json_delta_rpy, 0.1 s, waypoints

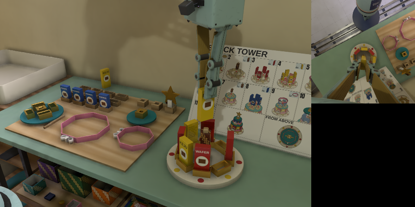R 510 -352 247, 1 2 -100, 58 81 2, 17. Camera -140 -580 551, 77 45 -45, 49 -87 -4

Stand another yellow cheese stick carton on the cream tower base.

{"arm": {"position": {"x": -14.1, "y": -38.8, "z": -14.8}, "rotation": {"roll": -1.3, "pitch": 0.5, "yaw": 3.9}, "grip": 0.07}}
